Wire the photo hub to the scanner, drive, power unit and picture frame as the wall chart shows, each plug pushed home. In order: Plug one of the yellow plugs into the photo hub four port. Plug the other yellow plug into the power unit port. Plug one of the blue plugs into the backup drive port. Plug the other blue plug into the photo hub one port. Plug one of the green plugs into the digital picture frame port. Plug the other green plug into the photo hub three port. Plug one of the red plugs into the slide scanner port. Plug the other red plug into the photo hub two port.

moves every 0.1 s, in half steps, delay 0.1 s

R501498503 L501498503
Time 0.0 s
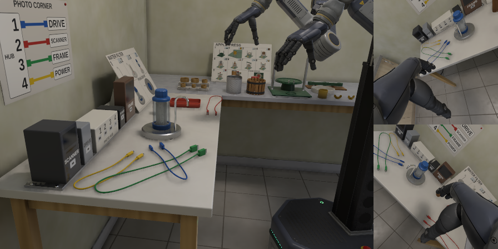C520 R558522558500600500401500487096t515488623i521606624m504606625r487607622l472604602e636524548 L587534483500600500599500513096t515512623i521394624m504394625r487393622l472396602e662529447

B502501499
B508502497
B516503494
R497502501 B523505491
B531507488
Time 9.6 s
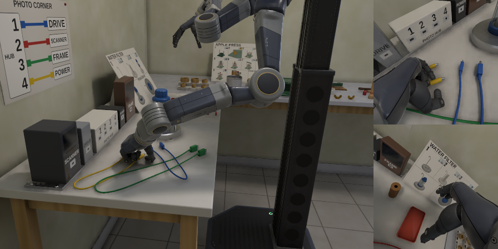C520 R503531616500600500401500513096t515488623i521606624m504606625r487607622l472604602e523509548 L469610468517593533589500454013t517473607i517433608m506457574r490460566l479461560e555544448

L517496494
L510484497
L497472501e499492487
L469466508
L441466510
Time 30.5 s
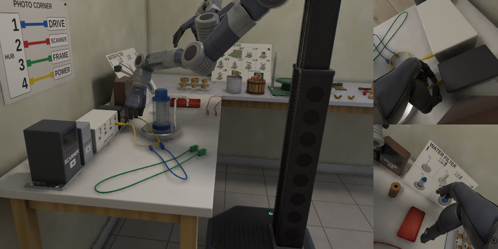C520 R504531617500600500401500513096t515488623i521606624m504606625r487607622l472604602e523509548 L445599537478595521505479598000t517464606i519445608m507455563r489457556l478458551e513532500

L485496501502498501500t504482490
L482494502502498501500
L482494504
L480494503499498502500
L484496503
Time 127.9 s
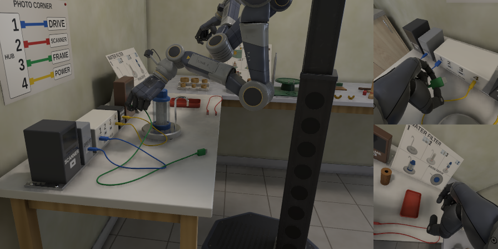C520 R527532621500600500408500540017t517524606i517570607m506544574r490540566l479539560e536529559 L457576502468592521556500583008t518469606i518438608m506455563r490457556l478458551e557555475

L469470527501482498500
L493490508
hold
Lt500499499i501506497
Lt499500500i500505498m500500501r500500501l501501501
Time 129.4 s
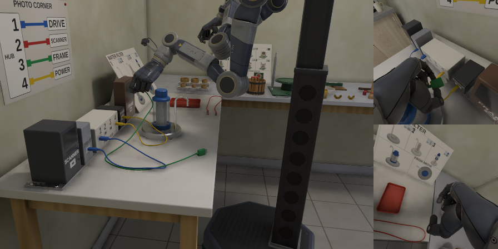C520 R531532648500600499408500540017t517524606i517570607m506544574r490540566l479539560e540529584 L455571533467593517547501589009t518470606i518438609m506456566r490458558l478459553e543554503

hold
hold
hold
hold
hold
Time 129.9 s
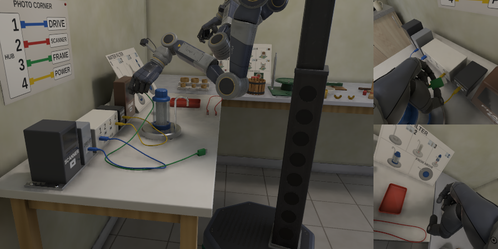C520 R530532646500600500408500540017t517524606i517570607m506544574r490540566l479539560e540529584 L454571531467593517547500588009t518470606i518438609m506456566r490458558l478459553e543554503

hold
hold
hold
hold
L507462522500492500500
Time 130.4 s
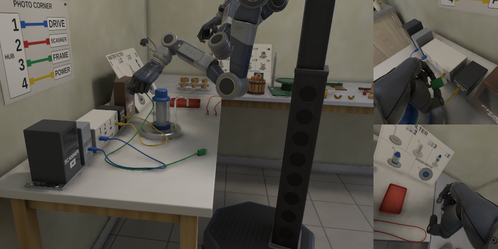C520 R530532646500600500408500540017t517524606i517570607m506544574r490540566l479539560e540529584 L454571531467593518547500589009t518470606i518438609m506456566r490458558l478459553e543554503

L512430543500482500500t500496498i501507496m500500501r500500501l500500501
L518444571500476500500t501493497i502510494m500499500r499500500
L523478592500474500500t501490496i503513493m500499499r500500499l500500499
L521496591500476500500t501489495i503514492m500499498r500499498e463476571
L519504580500480500500t501487494i503515491m500500498r500499498l500499498e497480587
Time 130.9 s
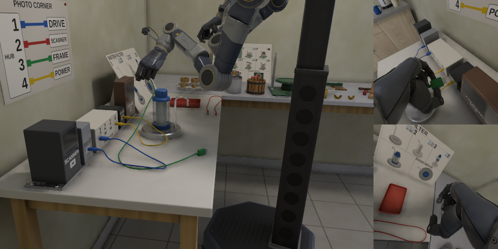C520 R530532646500600500408500540017t517524606i517570607m506544574r490540566l479539560e540529584 L458561547464593511529500596008t518469606i519438608m506455565r490458558l478459553e529550511

L520522567500482500500t502484493i503517489m500500498r500499498e519486580
L516556549500486500500e519494546
L508586529500492500500i501518489
L504600512501494498500
L503602503503496499500
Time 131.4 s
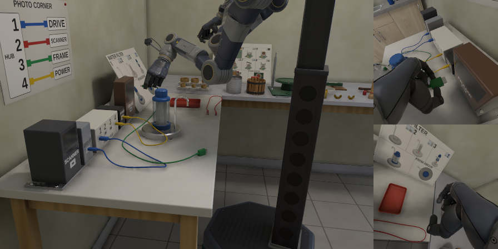C520 R531532646500600500408500540017t517524606i517570607m506544574r490540566l479539560e540529584 L461576561463593505516501599007t518469606i518439608m506455563r490457556l478458551e531547526

L503600503502496501500
L503584503
L504544501500498500500
L503510499
Lm500500499l501500499
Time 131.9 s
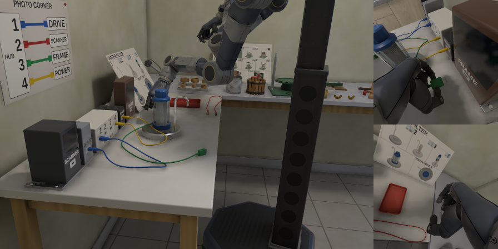C520 R530532646500600500408500540017t517524606i517570607m506544574r490540566l479539560e540529584 L461596562463593504513501599007t518469606i519439608m506455563r490457556l478458551e533548527

Lt501490496i502514493r500500499
Lt500495498i501509496m500499499
L501500498i501510495
L483508504502500501500
L462516509503498503500
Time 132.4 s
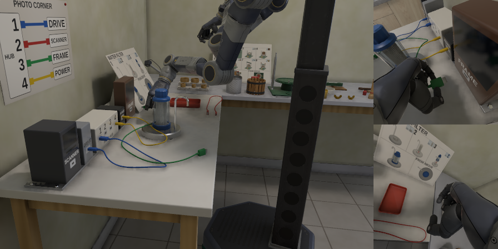C520 R531532646500600500408500540017t517524606i517570607m506544574r490540566l479539560e540529584 L461596562463593505513500599008t518469606i518438608m506454562r490457555l478458550e533548527

L455512511503496503500t500494497i502511494
L460506509t501491496i503513493m500501501
L471500504t501489495i503514491
L480498501t500493497i502511494
L489498500t500494498i501510495
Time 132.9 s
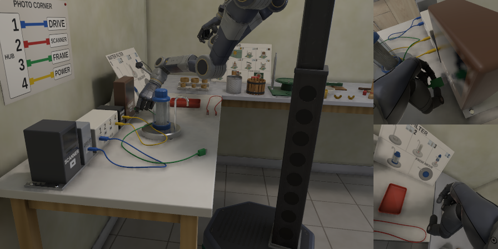C520 R530532646500600500408500540017t517524606i517570607m506544574r490540566l479539560e540529584 L450599564461592505511499599007t518469606i518438608m506455563r490457555l478458550e526543532

L491498501
L492498499
L491498501i502511494
L491496501t502491496i503513493
Lt502489495i503514491
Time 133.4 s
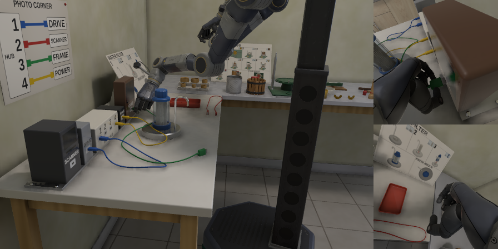C520 R531532646500600500408500540017t517524606i517570607m506544574r490540566l479539560e540529584 L449599564462592505511499599007t517469606i518438608m506455563r490457555l478458550e524542533

Lt503488494i503516490
Lt503486494i503517490
L493496502t503484493i502519489
L492496504502500501500
L496496500i503518489
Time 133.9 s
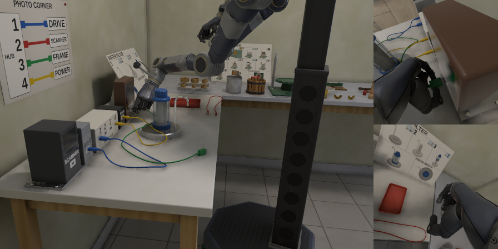C520 R531532646500600500408500540017t517524606i517570607m506544574r490540566l479539560e540529584 L448599564461592505511499599007t516468606i519439608m506455563r490457555l478458550e524541533

L498496499
L499498497
L501500498
L503496497
L501494498
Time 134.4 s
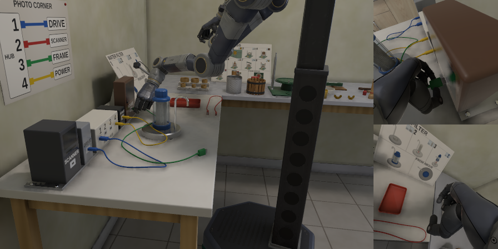C520 R530532646500600500408500540017t517524606i517570607m506544574r490540566l479539560e540529584 L448599564461592506511499599007t516468606i518439607m506455563r490457555l478458550e524542533

L498496499t504485493i504517490
L496498499t504489495i503514493m500499499
L496498500t503487494i503516491
Lt504485493i504517490
L496498500t503484492i501519488
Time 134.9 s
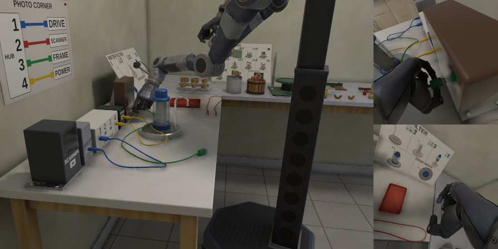C520 R531532646500600500408500540017t517524606i517570607m506544574r490540566l479539560e540529584 L449599564462592505511499599007t517468606i521439608m506454562r490457555l478458550e524542533

L499498504m500501501
Li504518489
L501498503t504485493
L502500501
L500502500
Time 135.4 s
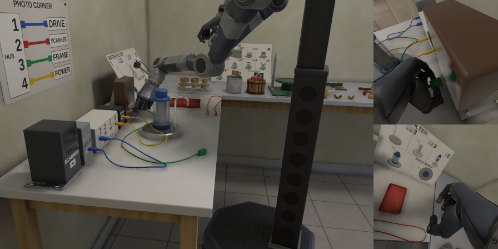C520 R530532646500600500408500540017t517524606i517570607m506544574r490540566l479539560e540529584 L449599565461592506511499599007t518468606i518439608m506455563r490457555l478458550e524542533

L501500496
L500500494
L498500495
L499498497t501487494i503515491m500499499
L498496499t500492496i502511494
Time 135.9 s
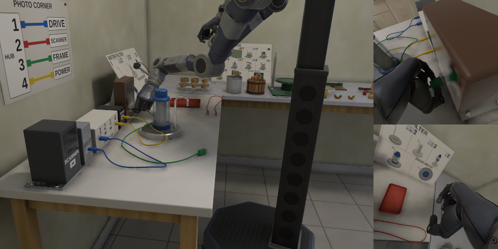C520 R530532646500600500408500540017t517524606i517570607m506544574r490540566l479539560e540529584 L449599564462592506511499599007t520469606i518439608m506455563r490457555l478458550e524542533

L496498499t500490496i502513493
L496496500t501488494i502515491
Lt501486493i503517490
L501498498t502484492i504518489
Lm500501501
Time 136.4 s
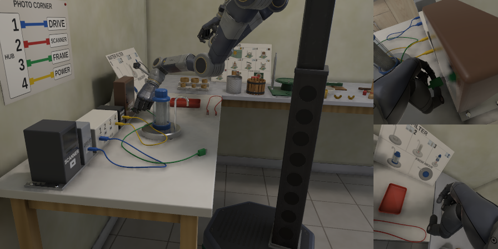C520 R531532646500600500408500540017t517524606i517570607m506544574r490540566l479539560e540529584 L449599564462592505510499599007t519468606i520438608m506454562r490457555l478458550e524542533

L496496500
hold
L496498499
hold
L496494499
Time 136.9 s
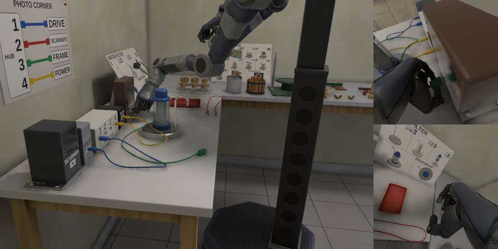C520 R531532646500600500408500540017t517524606i517570607m506544574r490540566l479539560e540529584 L448599564462592505511499599007t519469606i518439608m506455563r490457555l478458550e524542533

L499494497
L498498499
L496500499
L496498499
L494496500
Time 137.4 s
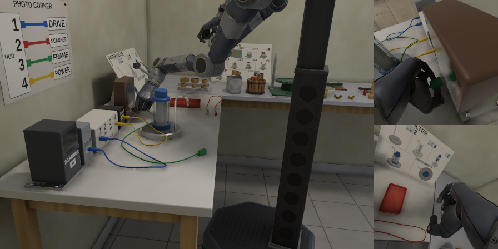C520 R531532646500600500408500540017t517524606i517570607m506544574r490540566l479539560e540529584 L448599564462592505511499599007t519469606i518439608m506455563r490457555l478458550e524542533

hold
L496494499
L498494499
hold
L496498500
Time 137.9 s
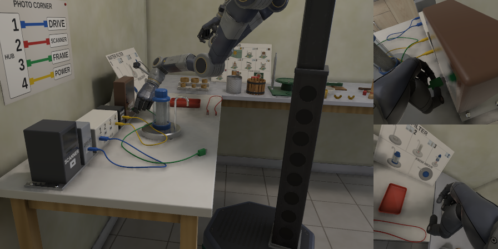C520 R531532646500600500408500540017t517524606i517570607m506544574r490540566l479539560e540529584 L448599564462592505511499599007t519468606i518439608m506455563r490457555l478458550e524542533

hold
L494496500
L496494500
L499492502
L497496501
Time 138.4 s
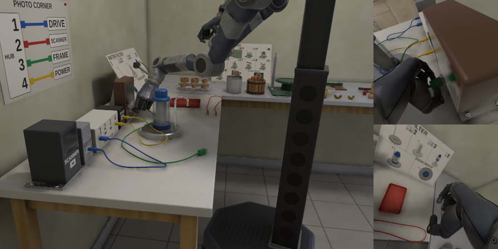C520 R531532646500600500408500540017t517524606i517570607m506544574r490540566l479539560e540529584 L448599564462592505511499599007t519468606i518439608m506455563r490457555l478458550e524542533

hold
L496496500
hold
hold
L497496503
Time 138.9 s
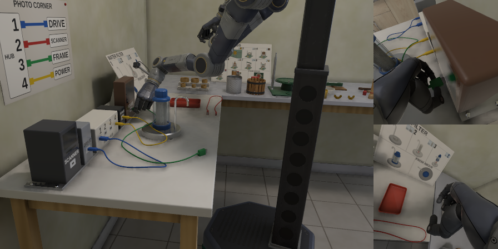C520 R531532646500600500408500540017t517524606i517570607m506544574r490540566l479539560e540529584 L448599564462592505511499599007t519468606i518439608m506455563r490457555l478458550e524542533

L500494506
Lt501484492
L500496504
L503498503
L501498503
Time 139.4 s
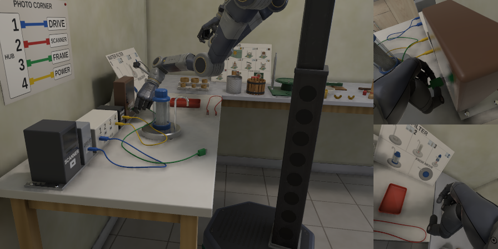C520 R530532646500600500408500540017t517524606i517570607m506544574r490540566l479539560e540529584 L448599565462592505510499599007t519468606i518439608m506455563r490457555l478458550e524541533

L497496501
L496496500
hold
L496498500
L494498500500500500500
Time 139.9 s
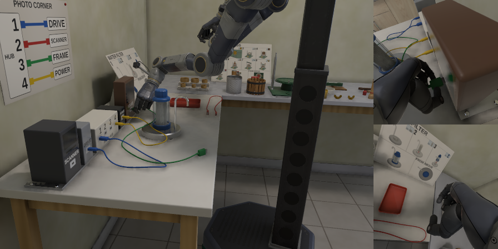C520 R531532646500600500408500540017t517524606i517570607m506544574r490540566l479539560e540529584 L448599565462592505511499599007t518468606i518438608m506455563r490457555l478458550e524541534

L493496502501500498500
L493496502501502496500
hold
L491496501501502498500
hold
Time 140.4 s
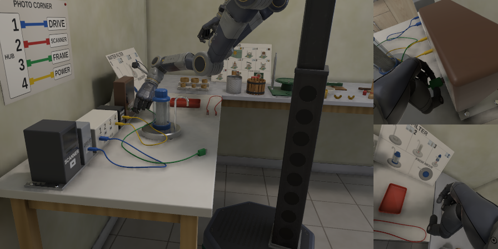C520 R531532646500600500408500540017t517524606i517570607m506544574r490540566l479539560e540529584 L448599565464593506511498599007t518468606i518438608m506455563r490457555l478458550e523541534

hold
hold
L496498500
hold
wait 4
L496496500
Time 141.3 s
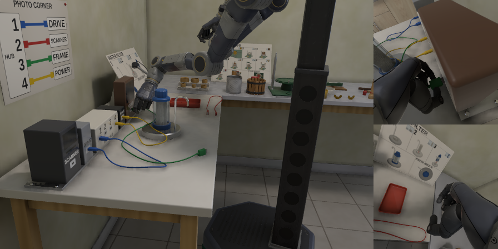C520 R531532646500600500408500540017t517524606i517570607m506544574r490540566l479539560e540529584 L448599565465593506511498599007t518468606i518438608m506455563r490457555l478458550e523541534

hold
hold
L497496501
L500498500
hold
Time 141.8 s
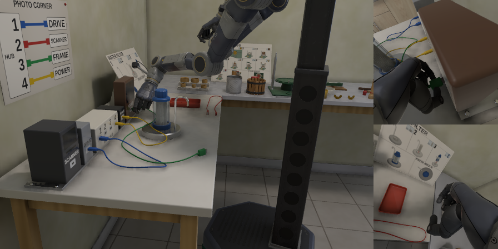C520 R531532646500600500408500540017t517524606i517570607m506544574r490540566l479539560e540529584 L448599565464593506511498599007t518468606i518438608m506455563r490457555l478458550e523541534

hold
L501498498
hold
L501496496
L503494499
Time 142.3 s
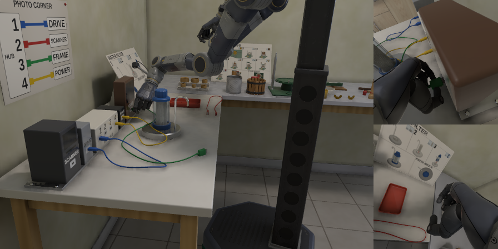C520 R530532646500600500408500540017t517524606i517570607m506544574r490540566l479539560e540529584 L448599565464593506511498599007t518468606i518439608m506455563r490457555l478458550e523541533

L501496498
L498498499t500488494i503516491m500499499
L496498499500500500500i503515491
Lt501486494i502517490
L494494504t502485493i500519488
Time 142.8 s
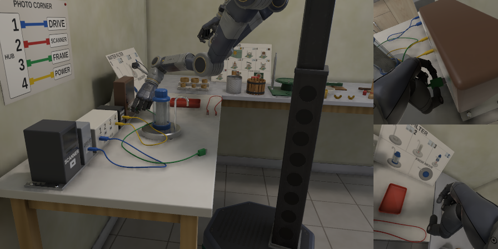C520 R531532646500600500408500540017t517524606i517570607m506544574r490540566l479539560e540529584 L449599564465594505511498599007t517468606i523438608m506454562r490457555l478458550e523541533

L497492507i499519488
Lm500501501
L500498500i504518489
L498500499
L496500500
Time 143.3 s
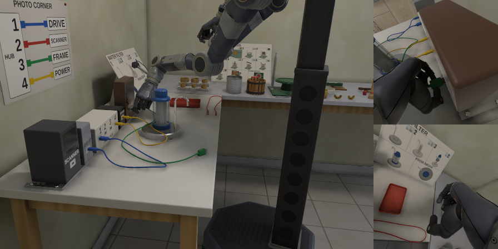C520 R530532646500600500408500540017t517524606i517570607m506544574r490540566l479539560e540529584 L448599565465593506511498599006t517468606i518438608m506455563r490457555l478458550e523541534

L496498500
hold
L499500504
L499500502
hold
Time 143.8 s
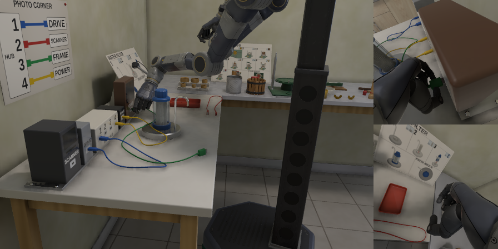C520 R531532646500600500408500540017t517524606i517570607m506544574r490540566l479539560e540529584 L448599565465593506511498599006t517468606i518438608m506455563r490457555l478458550e523541534

L497498501
L496498500
hold
hold
L499500502
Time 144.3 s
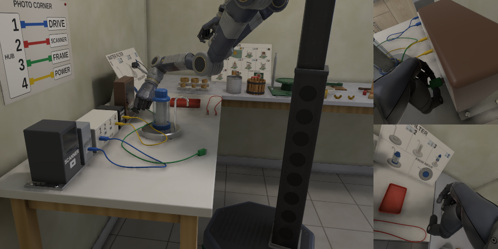C520 R531532646500600500408500540017t517524606i517570607m506544574r490540566l479539560e540529584 L448599564465593506511498599006t517468606i518438608m506455563r490457555l478458550e523541534

hold
L497500501
L496498500
L494498500
hold
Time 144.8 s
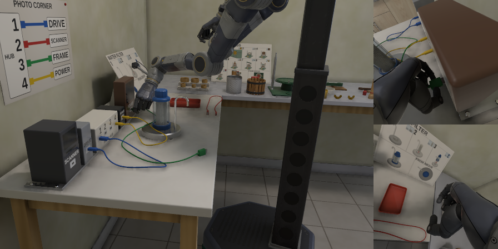C520 R531532646500600500408500540017t517524606i517570607m506544574r490540566l479539560e540529584 L448599564465593506511498599006t517468606i518438608m506455563r490457555l478458550e523541534

L497500501
L499498502
L498498499
hold
L496498500
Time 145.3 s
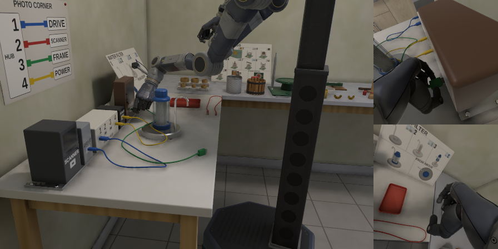C520 R531532646500600500408500540017t517524606i517570607m506544574r490540566l479539560e540529584 L448599564465593506511498599006t517468606i518438608m506455563r490457555l478458550e523541534

hold
hold
L496498499
L498498499
hold
hold
L496498499
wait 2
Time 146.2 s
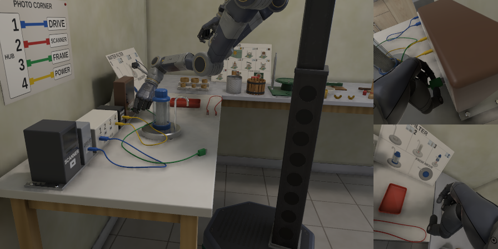C520 R531532646500600500408500540017t517524606i517570607m506544574r490540566l479539560e540529584 L448599564465593506511498599006t517468606i518438608m506455563r490457555l478458550e523541534

L497498497
L499496497
L496496499
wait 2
L496498500
L496498499t504485492
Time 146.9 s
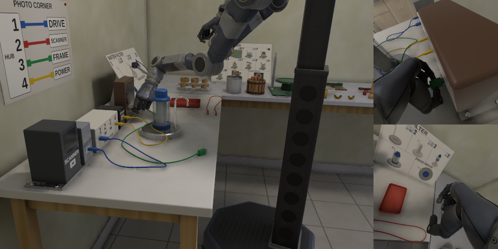C520 R531532646500600500408500540017t517524606i517570607m506544574r490540566l479539560e540529584 L448599564465593506511498599006t517468606i518438608m506455563r490457555l478458550e523541534

L499494497
L499496497
L496498499
hold
L494498498
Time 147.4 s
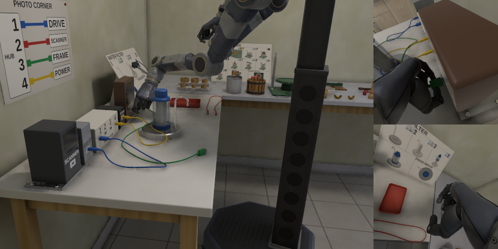C520 R531532646500600500408500540017t517524606i517570607m506544574r490540566l479539560e540529584 L448599564465593506512498599007t518468606i518438608m506455563r490457555l478458550e523541534

hold
L496498499
L499496497
hold
L500496500
L502496501
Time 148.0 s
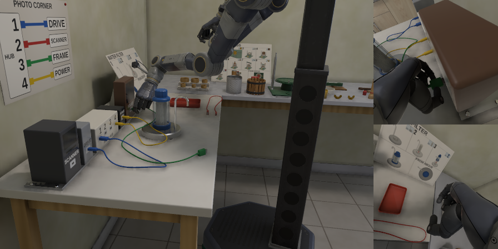C520 R531532646500600500408500540017t517524606i517570607m506544574r490540566l479539560e540529584 L448598564465593506512498599007t518468606i518438608m506455563r490457555l478458550e523541533

hold
L502498501
L503498503
L501498503
L499498502
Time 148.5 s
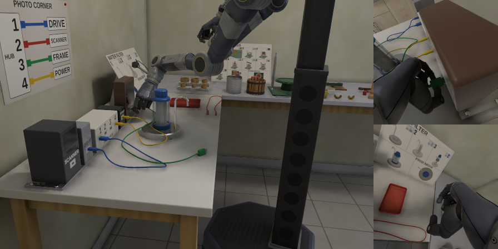C520 R530532646500600500408500540017t517524606i517570607m506544574r490540566l479539560e540529584 L448598565465593506511498599007t520468606i518438608m506455563r490457555l478458550e523541534

L497498501
L497498503
hold
L497496501
L501498503
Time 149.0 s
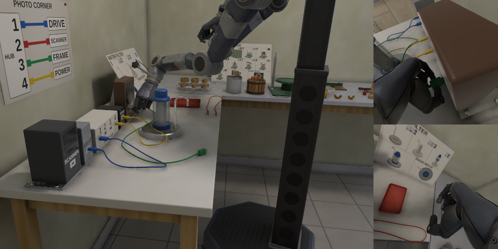C520 R531532646500600500408500540017t517524606i517570607m506544574r490540566l479539560e540529584 L448599565465593506511498599007t520468606i518438608m506455563r490457555l478458550e523541534

L500500504
hold
L503500503t500485493
hold
L502500501
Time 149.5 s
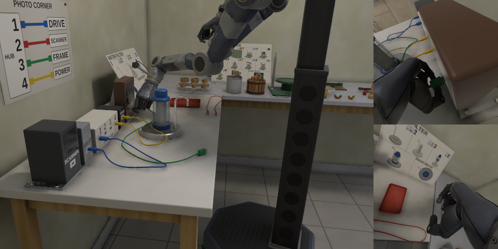C520 R531532646500600500408500540017t517524606i517570607m506544574r490540566l479539560e540529584 L448599565465593506511498599007t520468606i518438608m506455563r490457555l478458550e523541534

L504500501
L502498501
L499498502
L497498501
hold
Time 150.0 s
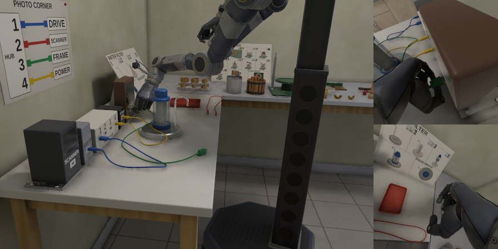C520 R531532646500600500408500540017t517524606i517570607m506544574r490540566l479539560e540529584 L449599565465593506511498599007t520468606i518438608m506455563r490457555l478458550e523541534

hold
L493498497500518504500
L487496495500534506500t499485492i504519488
L485494499500526506500
L486494503
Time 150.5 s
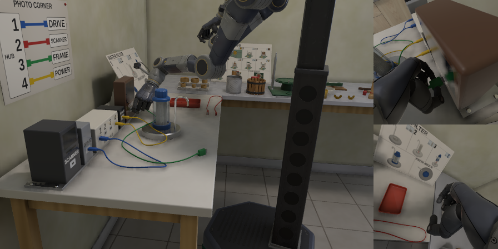C520 R531532646500600500408500540017t517524606i517570607m506544574r490540566l479539560e540529584 L448599565464593510523499597007t519468606i518438608m506455563r490457555l478458550e526544530

L483494506
L480494508499500502500
L478492509501498503500
L478490509t503485492i504518489
L475490510501500503500
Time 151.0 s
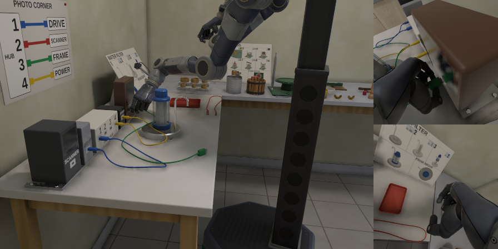C520 R531532646500600500408500540017t517524606i517570607m506544574r490540566l479539560e540529584 L446599564463592510525499597006t515468605i518438608m506455563r490457555l478458550e525544530

L475490510
L479490509
hold
hold
hold
